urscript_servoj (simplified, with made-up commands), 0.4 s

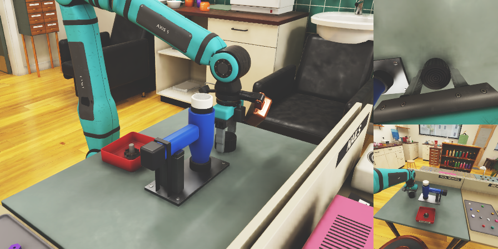R joints -1 -12 125 0 67 0, 504 11 16, 0 0 -100, -2 100 0, 58. Camera 870 -783 477, -48 77 -42, 85 53 1
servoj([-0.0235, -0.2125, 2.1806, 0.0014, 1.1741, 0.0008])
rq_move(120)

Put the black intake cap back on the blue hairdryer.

servoj([-0.0237, -0.2298, 2.1438, 0.0010, 1.2216, -0.0162])
rq_move(144)
